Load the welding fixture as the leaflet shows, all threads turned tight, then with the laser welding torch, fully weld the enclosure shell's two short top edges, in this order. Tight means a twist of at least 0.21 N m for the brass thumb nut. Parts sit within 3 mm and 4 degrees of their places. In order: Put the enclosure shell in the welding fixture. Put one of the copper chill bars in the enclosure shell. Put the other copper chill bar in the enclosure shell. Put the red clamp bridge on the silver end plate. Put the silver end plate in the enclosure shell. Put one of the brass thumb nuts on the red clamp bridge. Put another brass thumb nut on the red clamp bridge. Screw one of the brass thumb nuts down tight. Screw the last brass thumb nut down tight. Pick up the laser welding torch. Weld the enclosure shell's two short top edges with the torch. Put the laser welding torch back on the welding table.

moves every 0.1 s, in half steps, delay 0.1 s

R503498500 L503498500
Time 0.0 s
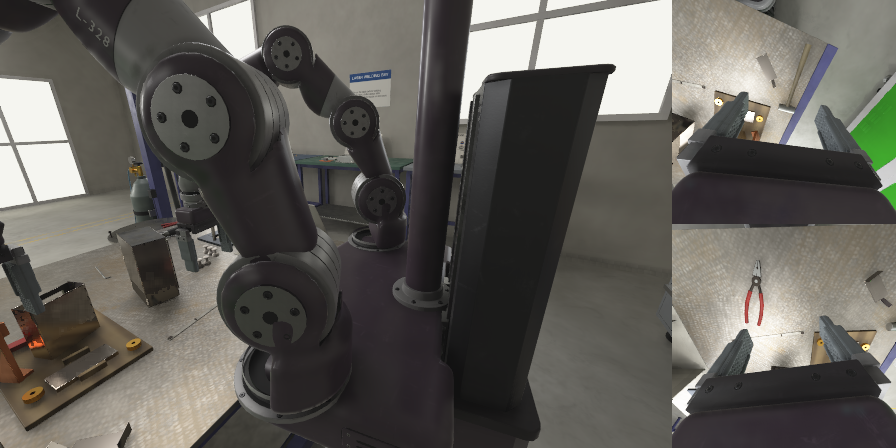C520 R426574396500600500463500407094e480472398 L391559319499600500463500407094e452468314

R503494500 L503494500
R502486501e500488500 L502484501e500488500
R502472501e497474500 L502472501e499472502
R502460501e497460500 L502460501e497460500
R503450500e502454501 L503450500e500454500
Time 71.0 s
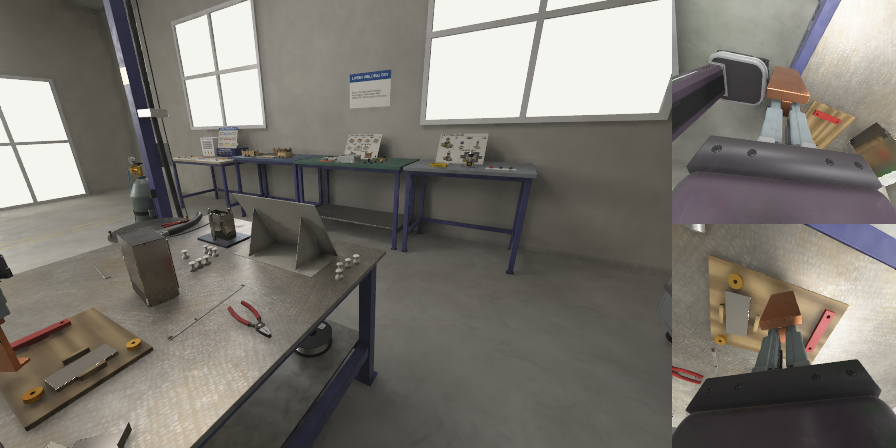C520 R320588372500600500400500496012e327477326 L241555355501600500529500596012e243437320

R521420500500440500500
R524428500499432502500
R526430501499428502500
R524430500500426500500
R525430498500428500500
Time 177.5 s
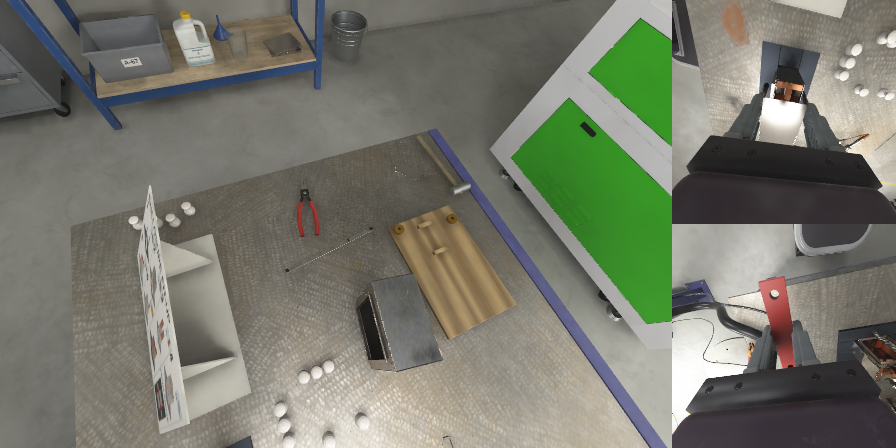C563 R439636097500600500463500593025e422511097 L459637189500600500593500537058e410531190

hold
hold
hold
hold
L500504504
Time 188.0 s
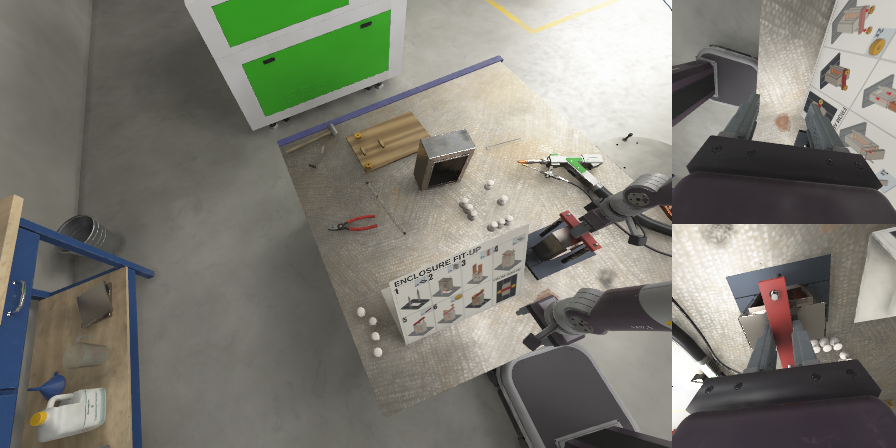C563 R660717337497600501407498463025e692611297 L602705269501600500464501593065e613580254

R502510498
hold
hold
hold
R502498500500500500500
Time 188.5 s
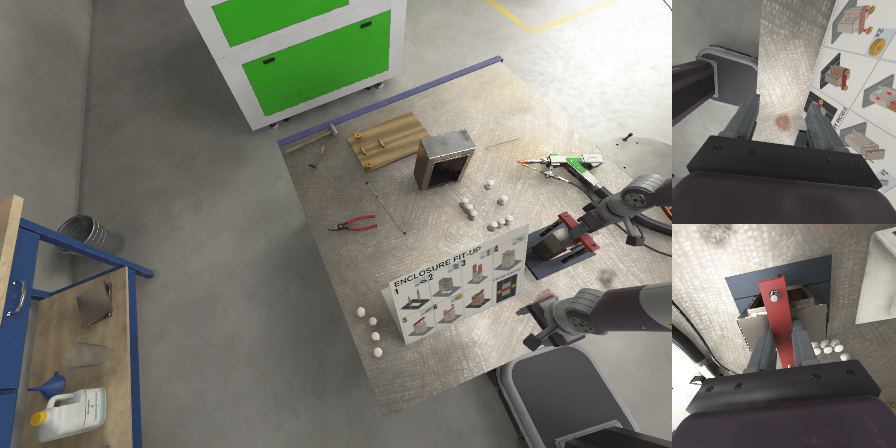C563 R660718336497600501407498463025e692612297 L602705269502600500464501593065e613580254

hold
hold
hold
R502498498502500500511
hold
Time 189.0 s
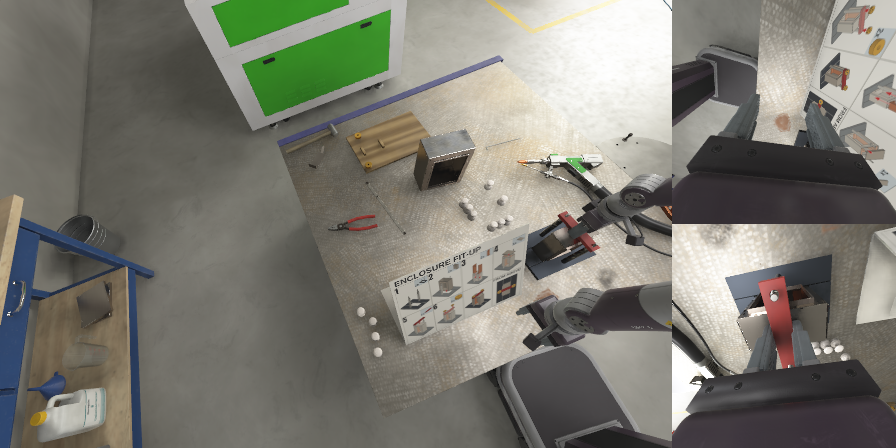C563 R660718337498600501407498463036e692612297 L602705269501600500464501593065e613580254

R502498498500500500500 L502498500500500500479
R502494498 L504498500500496500500
R504490498 L504498500500490500500
R506476498502500502500 L506498498500476500500
R508456496502500502508 L508498498500462500500
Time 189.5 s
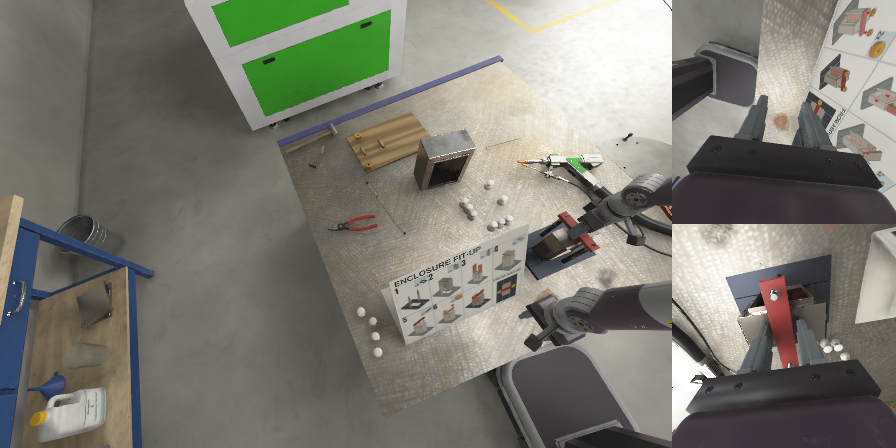C563 R660717336498600501407498463036e692611297 L602705269502600500459501591044e613580254

R522444493 L510496501500448500500
R541444490500502500500 L512496503500438500500
R567454486 L514498503500432502500
R589464483498504498500 L514498503500430502500
R605472478 L514498503500430500500
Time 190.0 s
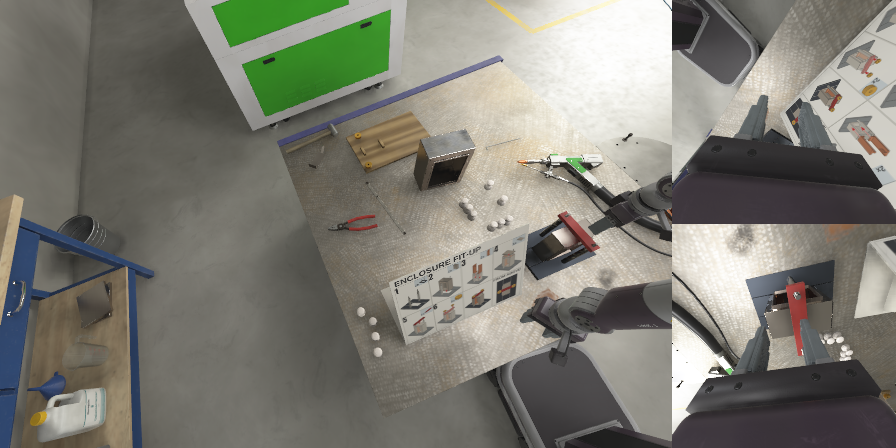C563 R670705334496600502407498464044e697597295 L605705270501600500419501559044e614579255

R611474476498504498500 L512498503500430500500
R611474476 L512498503500432500500
R611476476498504498500 L512498503500432500500
R611478476 L512496503500430500500
R613478476498504498500 L512498501500430500500
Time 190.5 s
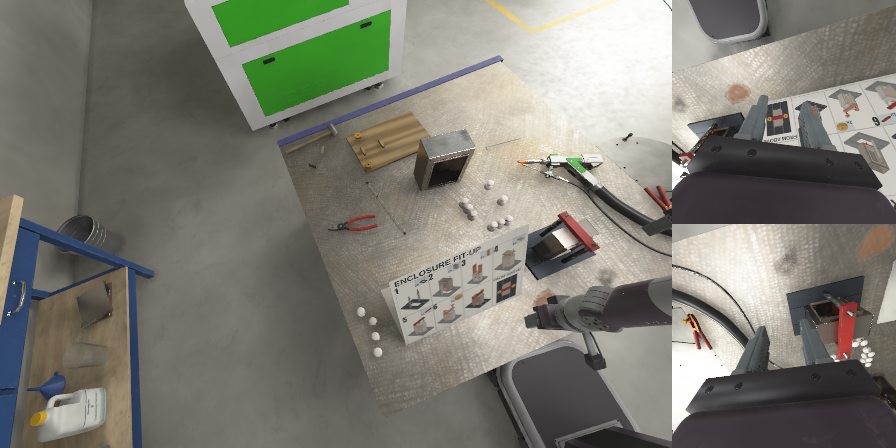C563 R701698329497600502405498468044e716581294 L608704271501600501400501493044e615578258

R613476476 L512498501500432500500
R611476476500504498500 L512498503500432500500
R611476476500504498500 L512498503500432500500
R611476476498504498500 L512498503500430500500
R611476476 L512498503500430500500
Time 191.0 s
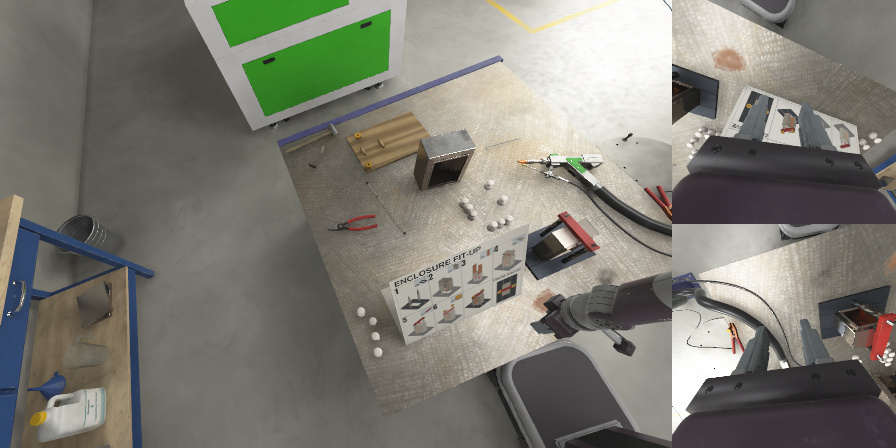C563 R726693324497600502405498470044e731574292 L610704271500600502419501441044e616578260

R611478476498504498500 L512498501500432500500
R611478476 L510498503500432500500
R611476476500504496500 L510498503500432500500
R611476476500504496500 L510498503500432500500
R611476476 L512498501500432498500
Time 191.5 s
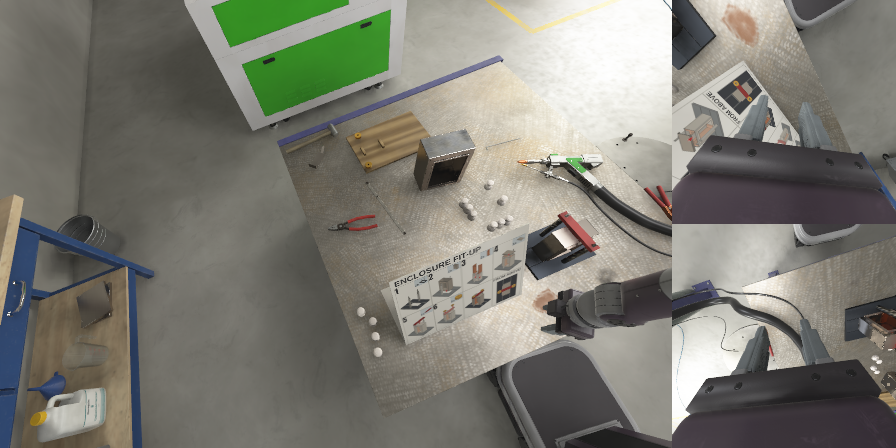C563 R755687318498600502404498473044e749568286 L613704272499600501470501405044e618578263

R611476476498504498500 L512498501500432498500
R611476476 L510498503500432500500
R613476476498504498500 L510498503498430500500
R611478478498504496500 L510498501498430500500
R611478478498504496500 L510498501500436500500
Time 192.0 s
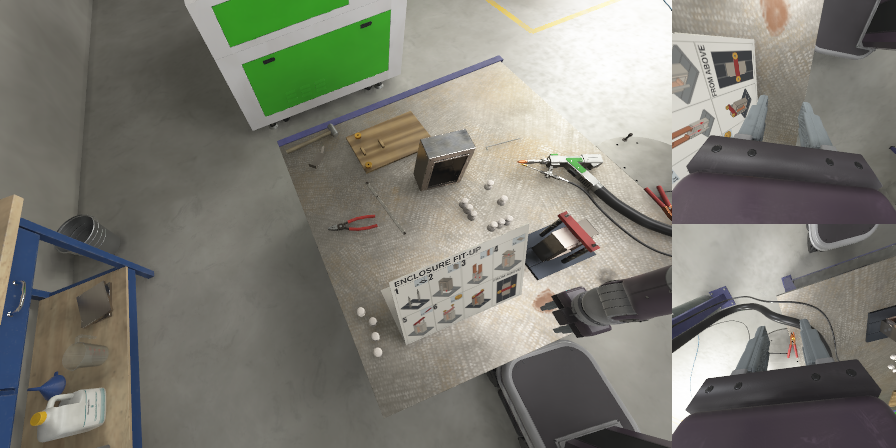C563 R786681312498600501403498476044e767566278 L616704273499600499538500408044e620577265

R611476476 L508498502502446500500
R605476476500504498500 L506498500500458498500
R593480479 L504498498500472498500
R571484486 L500500498500486500500
R547488490498502498500
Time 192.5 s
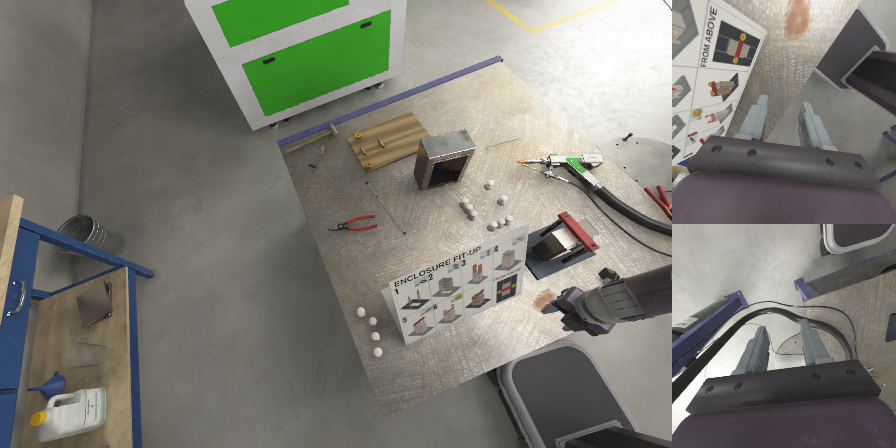C563 R811676307499600501402499479044e778567273 L618704273500600500567500425044e621577265

R526492493
hold
hold
hold
hold
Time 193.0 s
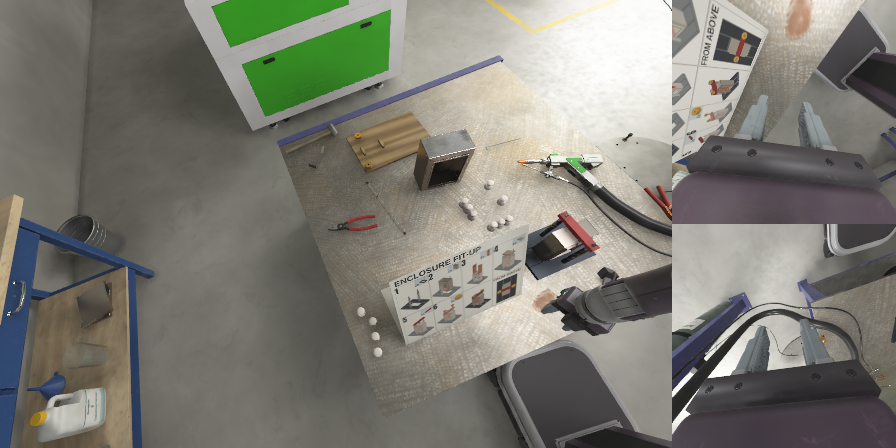C563 R814675307499600500402500479044e780568273 L618704273500600500567500425044e621577265

hold
R498498498 L498500498
R496498496
hold
hold
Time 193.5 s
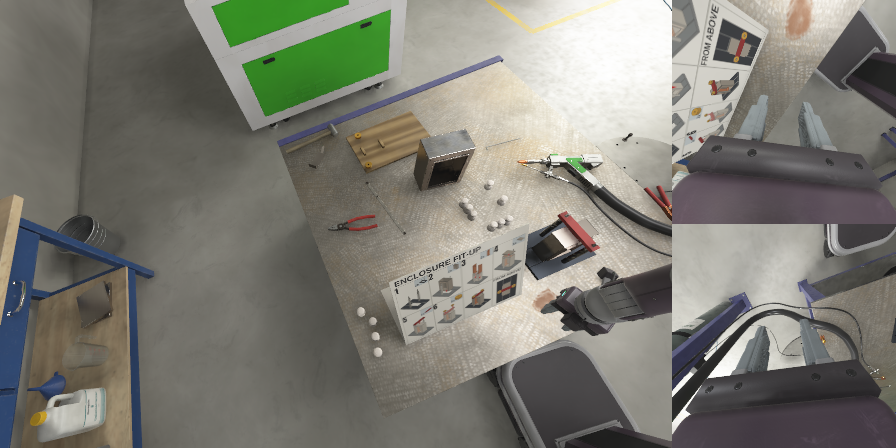C563 R814675306500600500402500479044e779568273 L618704273500600500567500425044e621577265

hold
hold
B499504499
B497510498
L496500496 B496517497
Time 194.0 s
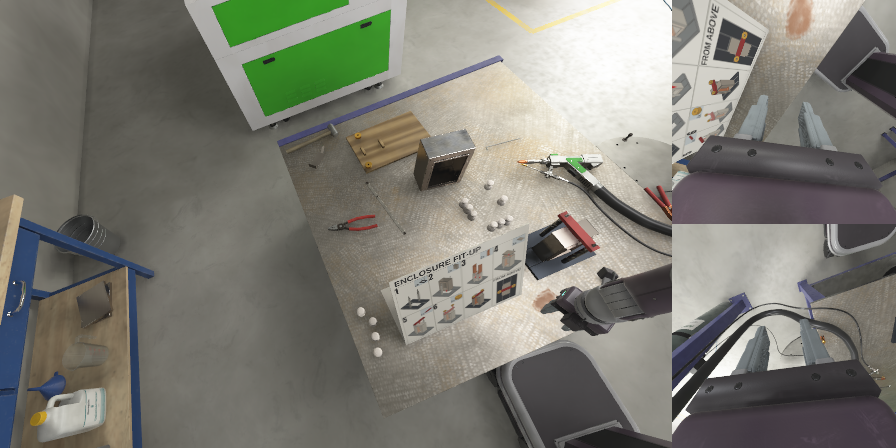C563 R813676305499600500402499480044e778568271 L617704273499600499566500425044e620577265

B494523496
R494494496 B492530494
B491536493
B490542492
B488548491
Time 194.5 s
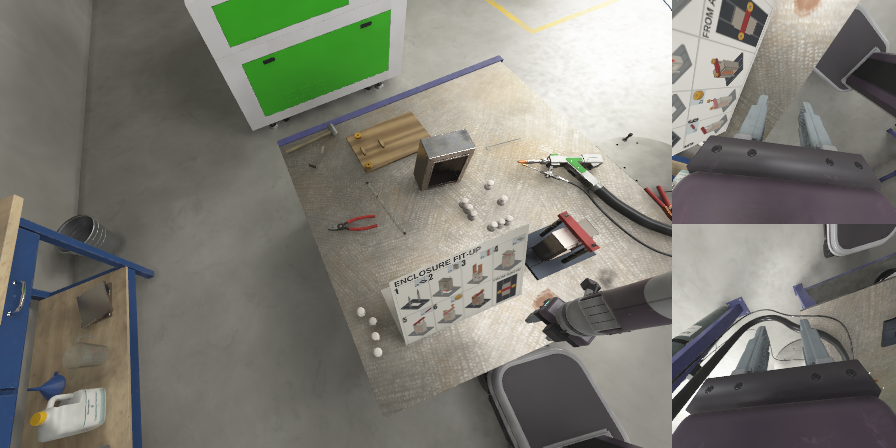C563 R800675294499600500402500482044e764567261 L603704266500600500565500424044e606577258

B486553490
B485558489
B485562488
B484566487
R498498500 B483568487
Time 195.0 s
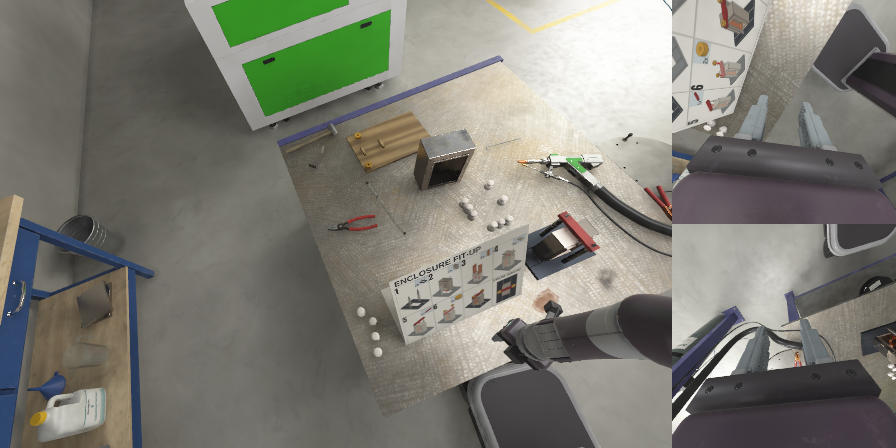C563 R776675275499600500401500486044e739567243 L578704254500600500562500421044e581577246

B482570486
B482572486
B482574486
B482575486
B481574486
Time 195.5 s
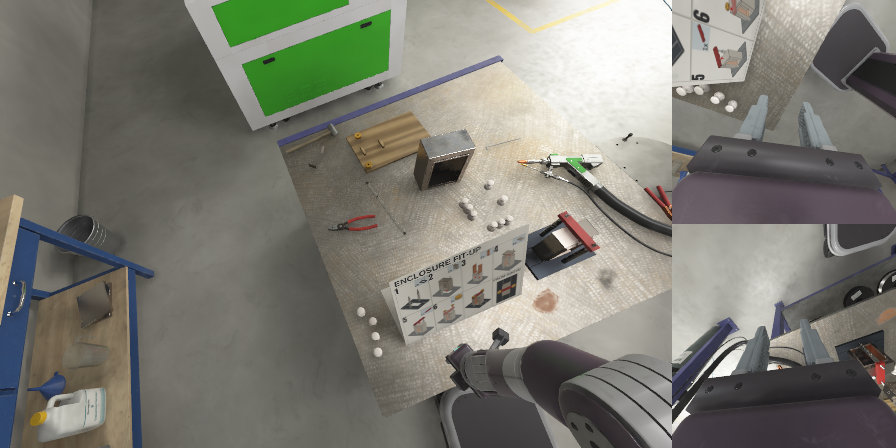C563 R746675252500600500400500491044e707568222 L547704242500600500558500418044e549577233

B481573486
B482572486
B483570486
B484567487
B484564488
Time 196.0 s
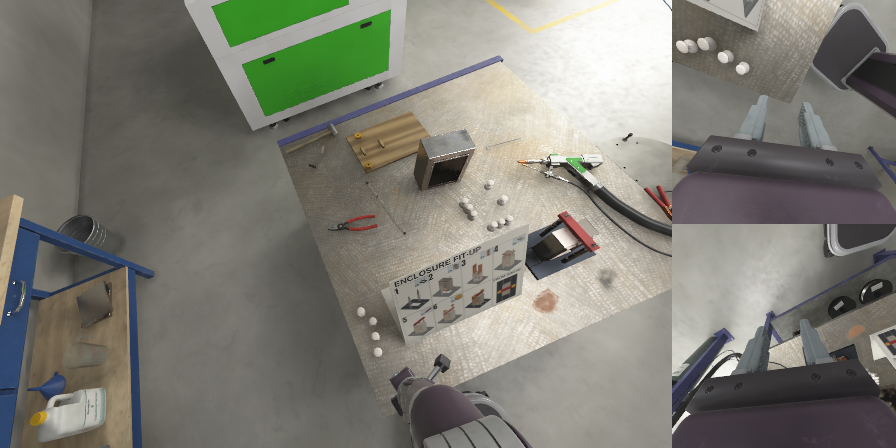C563 R715675231500600501400500496044e675568203 L515704230500600500553500415044e518577222

B485560489
L500498498 B486556489
B487551490
B488545491
B490539493
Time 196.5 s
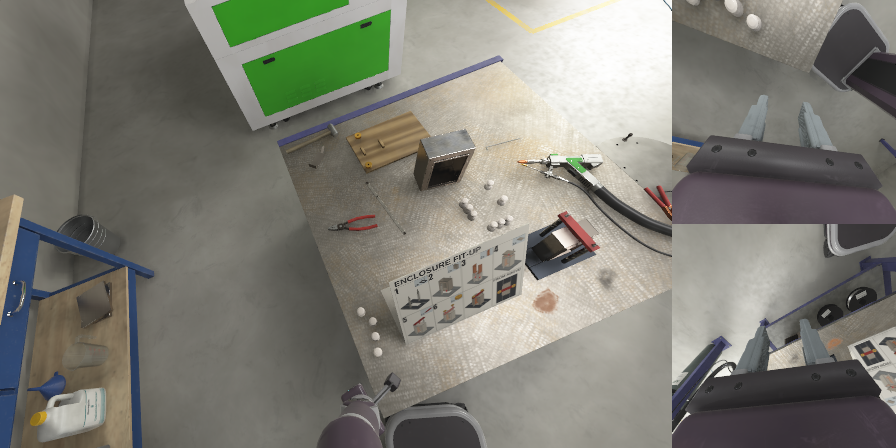C563 R690675216500600501400500499044e649568190 L491704223500600500550500413044e493577215

B492533494
B493527495
B495520496
B497514497
B498507498
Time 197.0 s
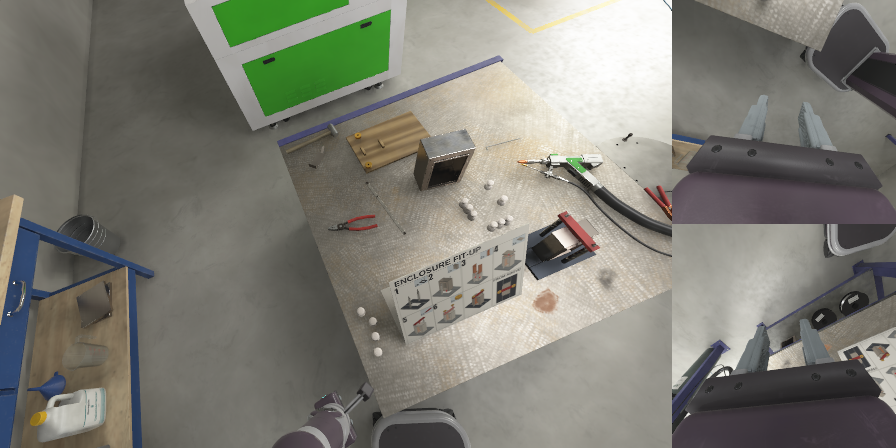C563 R678675209500600501400500501044e638568184 L479704220500600500549500413044e481577212

B499505498
B500510497
B501520493
B502530490
B502539486
